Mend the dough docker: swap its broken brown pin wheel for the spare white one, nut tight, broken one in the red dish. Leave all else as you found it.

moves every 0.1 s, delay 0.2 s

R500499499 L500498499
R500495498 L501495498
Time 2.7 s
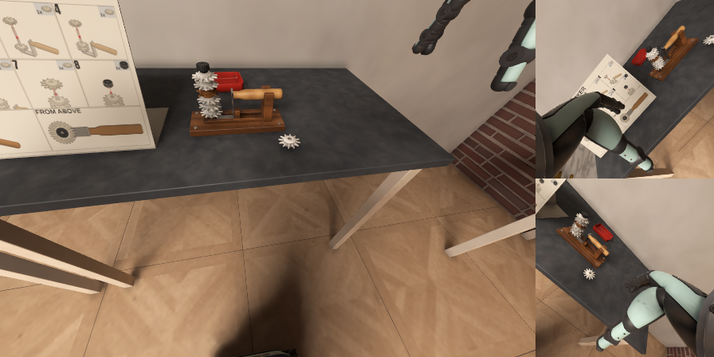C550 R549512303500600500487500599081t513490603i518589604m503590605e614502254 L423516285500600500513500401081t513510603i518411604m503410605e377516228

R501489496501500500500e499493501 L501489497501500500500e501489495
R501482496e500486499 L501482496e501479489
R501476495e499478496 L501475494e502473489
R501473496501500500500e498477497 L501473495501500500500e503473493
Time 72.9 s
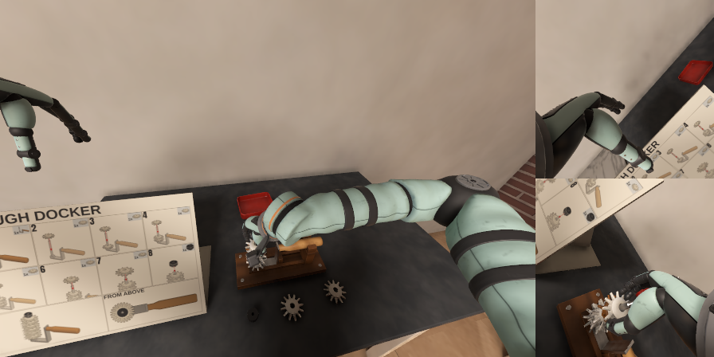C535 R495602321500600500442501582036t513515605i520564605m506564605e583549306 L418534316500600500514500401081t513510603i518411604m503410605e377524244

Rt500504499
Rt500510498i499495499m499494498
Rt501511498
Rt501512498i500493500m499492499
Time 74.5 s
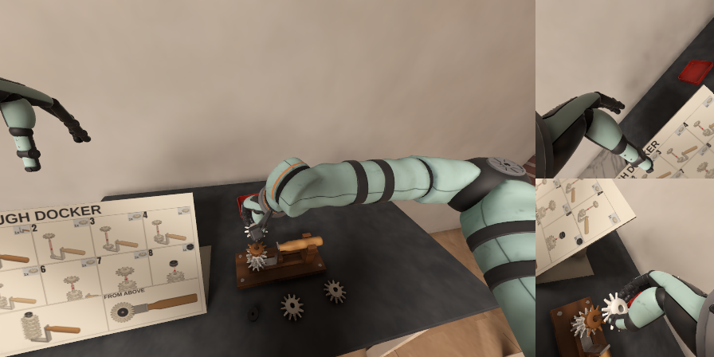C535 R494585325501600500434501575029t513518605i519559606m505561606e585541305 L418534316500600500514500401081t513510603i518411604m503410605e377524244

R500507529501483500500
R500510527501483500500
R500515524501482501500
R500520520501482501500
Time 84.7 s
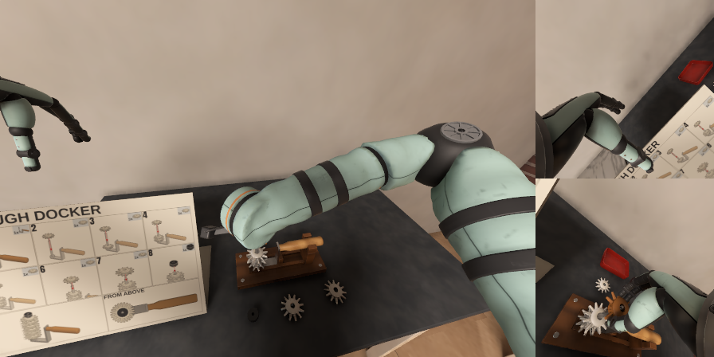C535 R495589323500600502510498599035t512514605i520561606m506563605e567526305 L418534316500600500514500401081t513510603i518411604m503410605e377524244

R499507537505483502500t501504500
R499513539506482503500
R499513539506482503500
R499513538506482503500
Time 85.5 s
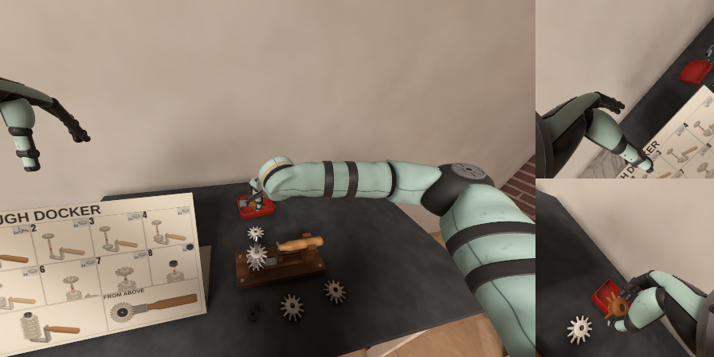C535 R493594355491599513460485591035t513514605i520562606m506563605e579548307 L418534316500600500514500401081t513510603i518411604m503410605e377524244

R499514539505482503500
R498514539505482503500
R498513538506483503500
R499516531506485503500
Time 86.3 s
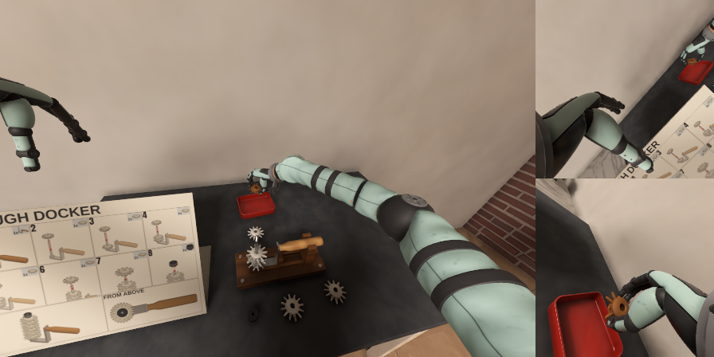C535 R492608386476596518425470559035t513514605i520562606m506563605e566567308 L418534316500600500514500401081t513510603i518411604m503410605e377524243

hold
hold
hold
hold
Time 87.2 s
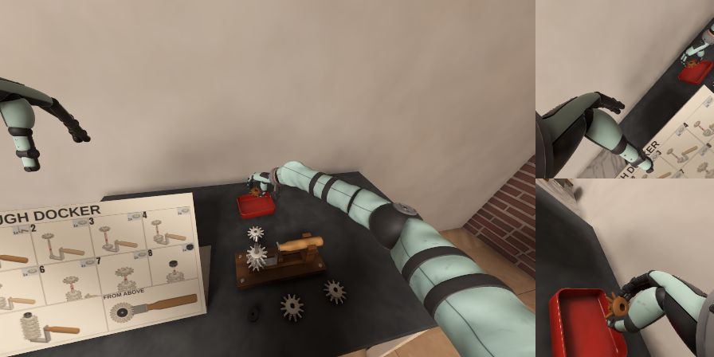C535 R492611386475595519424469557035t513514605i520562606m506563605e566568308 L418534316500600500514500401081t513510603i518411604m503410605e377524244

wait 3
R501508496498500497500
R502518494496499495500
R502523495496499495500
R502524497497500495500
R501519497
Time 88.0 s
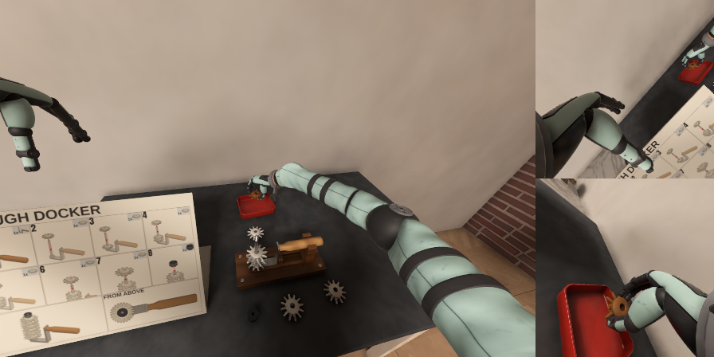C535 R492616385480597515422475557035t513514605i520562606m506563605e562571308 L418534316500600500514500401081t513510603i518411604m503410605e377524244

R501513497
R501509498
R501505498t500503500m500498500
R501501498t500501500i500499500m500499500
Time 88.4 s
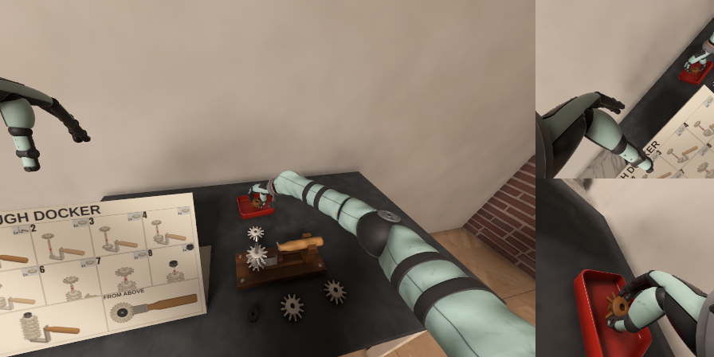C535 R492625384483598512421479557035t513514605i520562606m506563605e559574307 L418534316500600500514500401081t513510603i518411604m503410605e377524243

Rt500499500i500501500m500501500
Rt500499500i500502500m500502500
R501498498t500498500i500503500m500502500
Rt500497500i500503500m500503500
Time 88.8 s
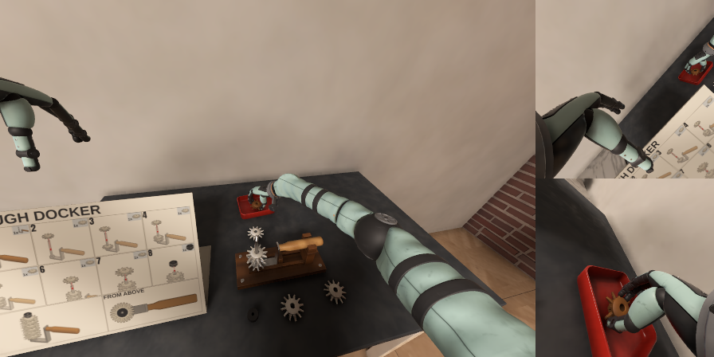C535 R492627384483598513421479557037t513513605i520562606m506564605e559575307 L418534316500600500514500401081t513510603i518411604m503410605e377524244

Rt500493500i500508500m500507500
Rt500491500i500510500m500509500
hold
hold
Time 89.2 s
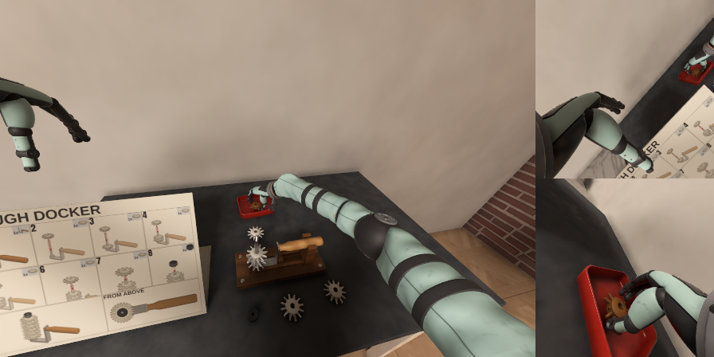C535 R492627384483598513421479558046t512509605i520568606m506569605e559575307 L418534316500600500514500401081t513510603i518411604m503410605e377524244

Rt500499500
hold
hold
R501483499i500501500
R502467498t500501500i500499500m500498500e507480505
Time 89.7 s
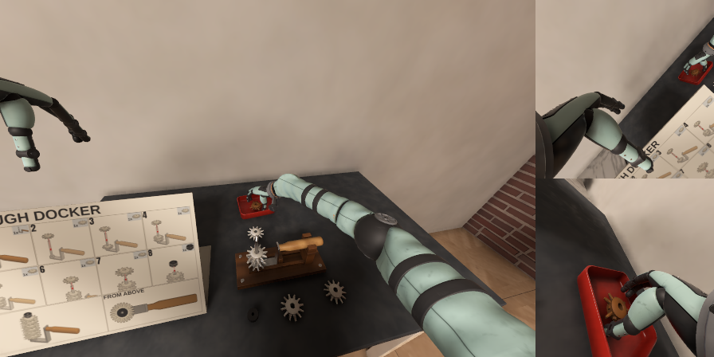C535 R492627384483598513421479557057t512504605i520574606m506574605e559575307 L418534316500600500514500401081t513510603i518411604m503410605e377524244

R505457492499498499500t500500499m500499500e515473505
R510454485498496498500t500499500i500501500
R518465473498495498500t500502500i500499500m500498500
R526478462499495498500t500501500i500501500m500499500
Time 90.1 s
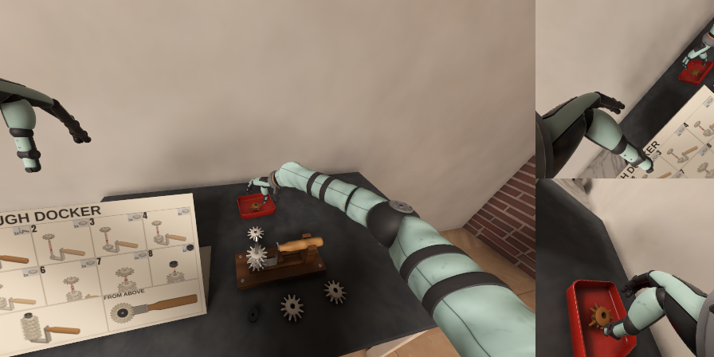C535 R494610382484598511419481556056t512504605i520574606m506573605e567564309 L418534316500600500514500401081t513510603i518411604m503410605e377524244

R531486457498495498500t500504500i500499500m500498500
R532490456497495497500i500499500
R531493456497495497500t500501500i501500500m499500500e540487483
R531493456498494497500t500499500i500499500m500501500e538486480
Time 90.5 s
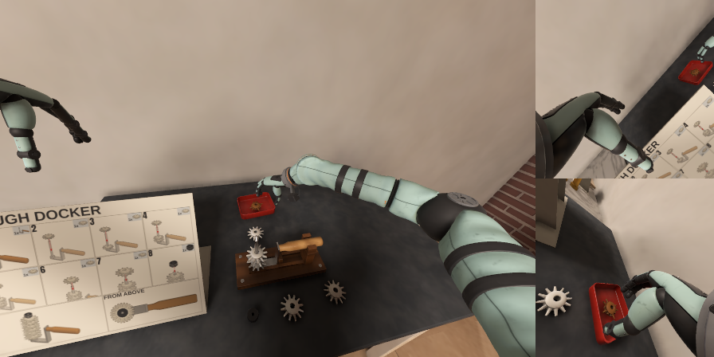C535 R506603364487599509415484550053t512507605i520574606m506571605e589557303 L418534316500600500514500401081t513510603i518411604m503410605e376524244

R531492456498494498500
R531492456497495498500m500501500
R531493456497495497500
R531493456497494497500
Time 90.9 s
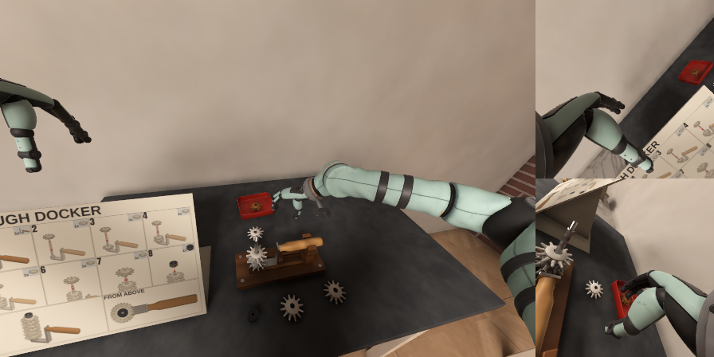C535 R520601345490599507411488544054t512506605i520573606m506572605e606551293 L418534316500600500514500401081t513510603i518411604m503410605e377524244

R531493456497494497500
R530493456498495497500
R530498456498495497500
R530504457497494498500
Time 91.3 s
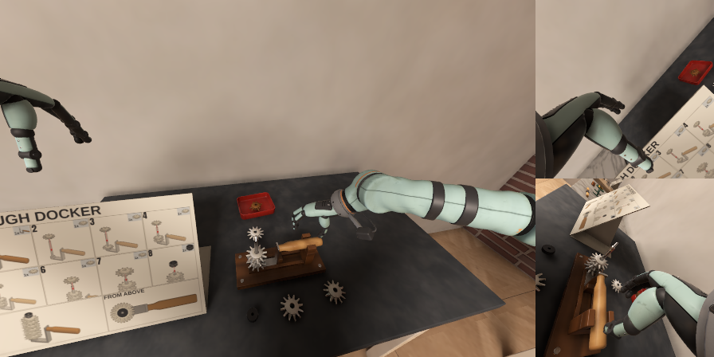C535 R534598326494600504407493537054t512506605i520573606m505572605e619544278 L418534317500600500514500401081t513510603i518411604m503410605e376524244

R527517461497494498500
R522529468498495497500
R515537478498495497500
R509540487498496497500
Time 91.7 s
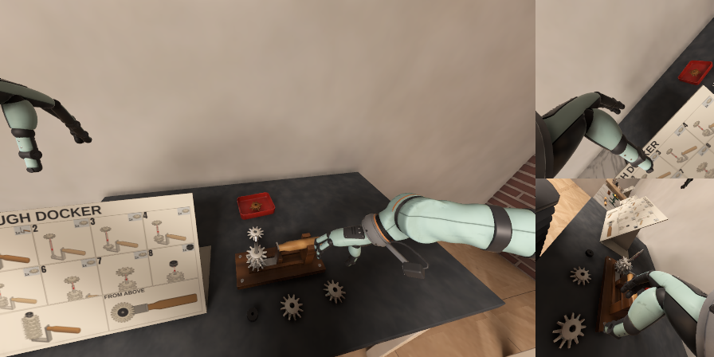C535 R545606309497600502405497530054t512506605i520573606m505572605e626540264 L418534317500600500514500401081t513510603i518411604m503410605e376524244

R504532494499497498500
R501520497
R500509498
hold
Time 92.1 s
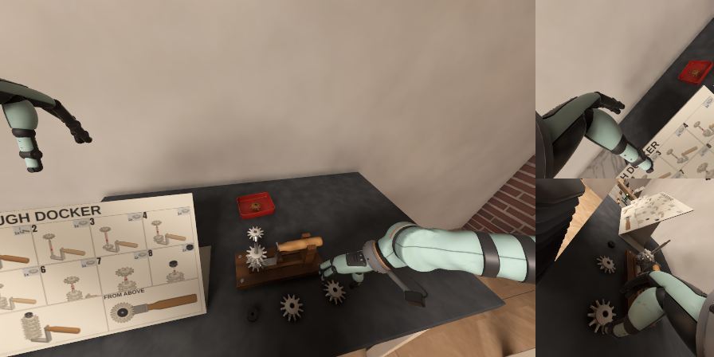C535 R548620306500600500403500525054t512506605i520573606m505572605e627546265 L418534317500600500514500401081t513510603i518411604m503410605e376524244

hold
R500499499
hold
hold
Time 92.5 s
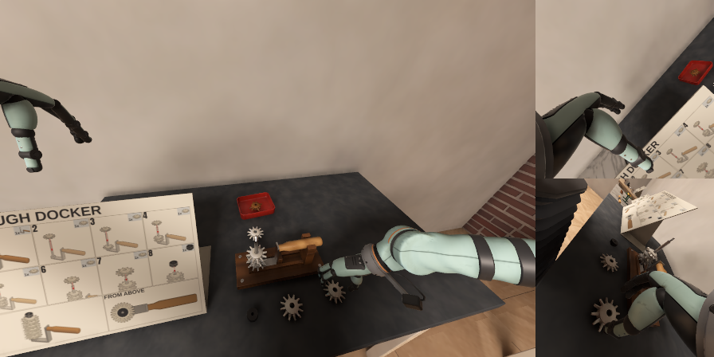C535 R548621306500600500403500525054t512506605i520573606m505572605e627546266 L418534317500600500514500401081t513510603i518411604m503410605e376524244

R500498499
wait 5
R500499500
hold
hold
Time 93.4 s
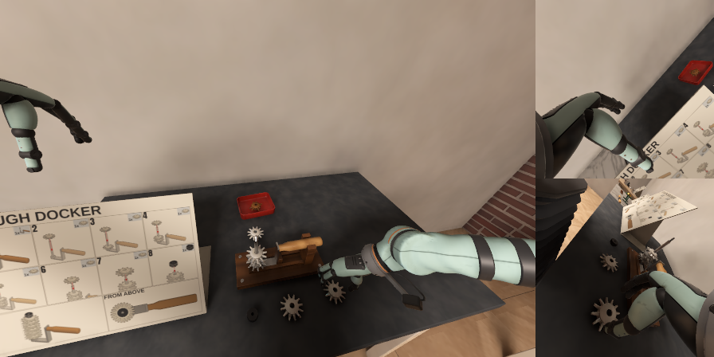C535 R548621306500600500403500525054t512506605i520573606m505572605e627546266 L418534317500600500514500401081t513510603i518411604m503410605e376524244

hold
R500506498500499500500e499502505
R500512497
R500512497
R501510498
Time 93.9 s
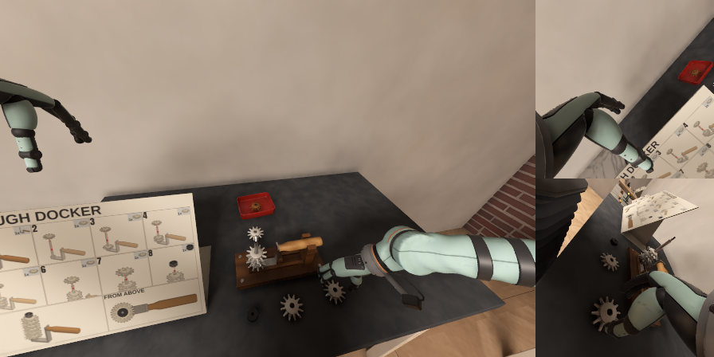C535 R548623306500600500403500525054t512506605i520573606m505572605e626547267 L418534317500600500514500401081t513510603i518411604m503410605e376524244

R500508499
R500505499
R500502499
R500500499
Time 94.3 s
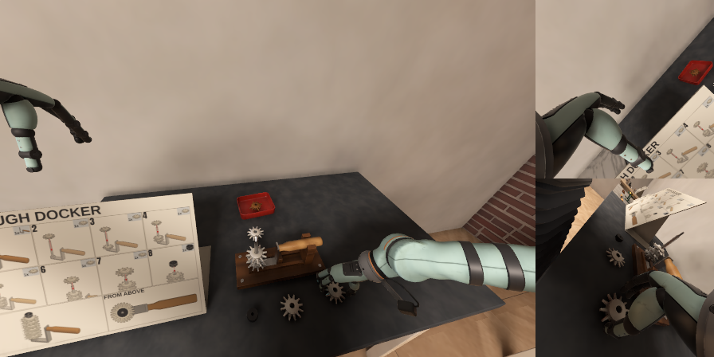C535 R548628305500600500403500525054t512506605i520573606m505572605e626550268 L418534317500600500514500401081t513510603i518411604m503410605e376524244

hold
Rt500501500i500498500m500497500
Rt500507500i500493500m500492500
Rt500511500i500489500m500488500
Rt500511500i500489500m500488500
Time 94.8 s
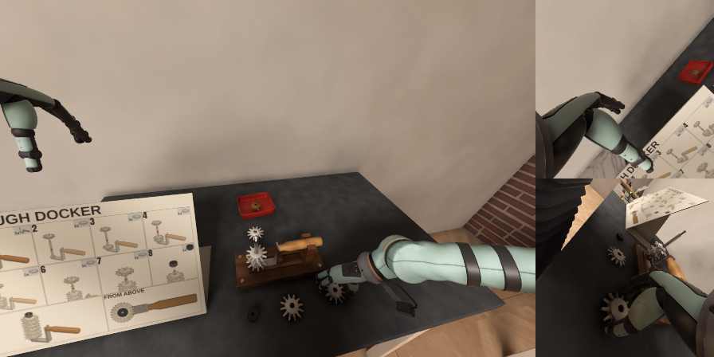C535 R548628305500600500403500525052t512506605i520572606m505571605e626550268 L418534317500600500514500401081t513510603i518411604m503410605e376524244

Rt500511500i500488500
Rt500509500i500494500m500494500
Rt500505499i500500499m500494499
Rt500503499i500497499m500498499
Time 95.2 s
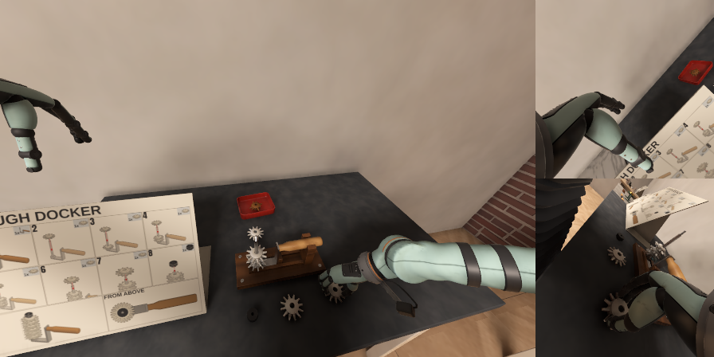C535 R548628305500600500403500525032t513516605i520560606m505561606e626550268 L418534317500600500514500401081t513510603i518411604m503410605e377524244

Rt501511498i500493499m500494498
Rt501519495i499489498m500490496
Rt502525493i499486497m499488496
Rm499488495
Rm499487495
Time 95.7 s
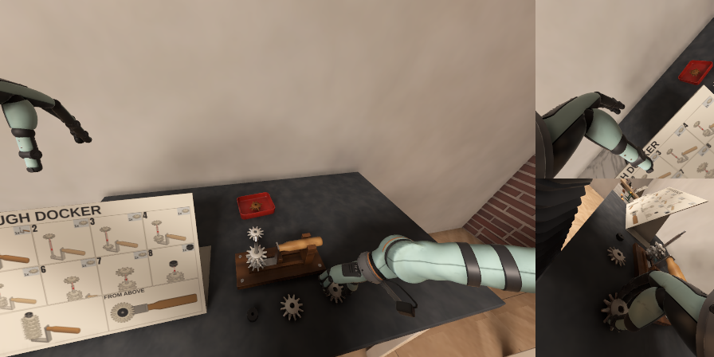C535 R548628305500600500403500525029t513517605i520558606m506560606e626550268 L418534317500600500514500401081t513510603i518411604m503410605e377524244

Ri499487496
Rt502524493
hold
hold
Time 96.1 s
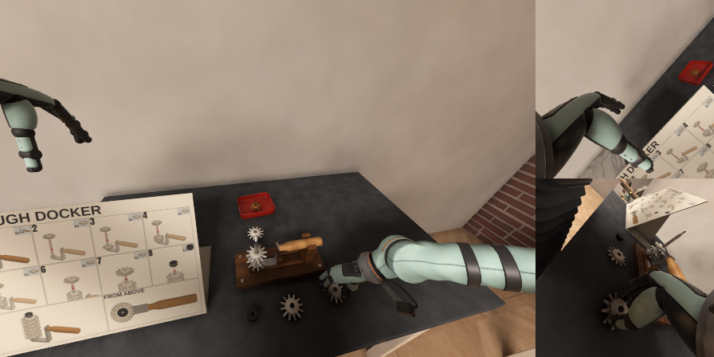C535 R548628305500600500403500525029t512517605i520557606m507560606e626550268 L418534317500600500514500401081t513510603i518411604m503410605e376524244

R499485499500501500500
R495471500500503500500
R482466504500506500500
R469467508500508500500
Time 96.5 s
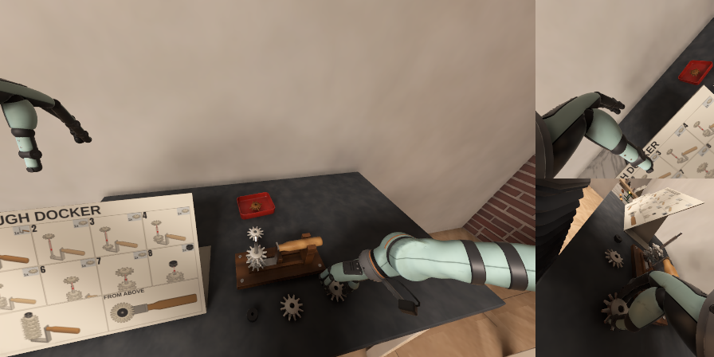C535 R547622305500600500404500527029t512517605i520557606m507560606e626547267 L418534317500600500514500401081t513510603i518411604m503410605e376524244

R462468510500508500500
R460469511500509500500
R459470511501509500500
R459470510501509500500
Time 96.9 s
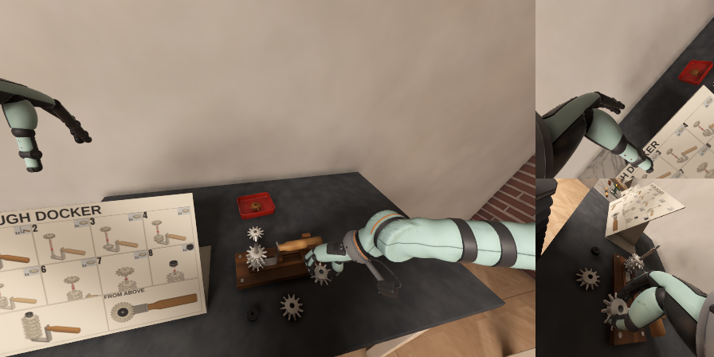C535 R532608310501600499408501539028t512518605i520557606m507560606e620547277 L418534317500600500514500401081t513510603i518411604m503410605e377524244

R459469510500509501500e467493534
R460469511500509501500
R460470510501509500500t504524493m498486495
R460471510501509500500
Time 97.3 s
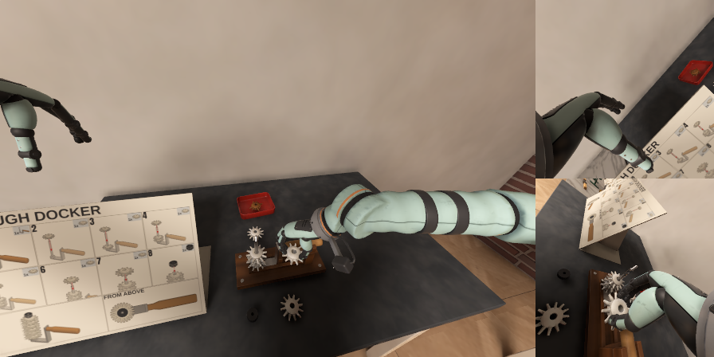C535 R513595315500600500414501551028t512518605i520557606m507560606e606544292 L418534316500600500514500401081t513510603i518411604m503410605e377524244

R462474510500508501500
R466480509500507501500
R479494505501505500500
R492508501501503500500
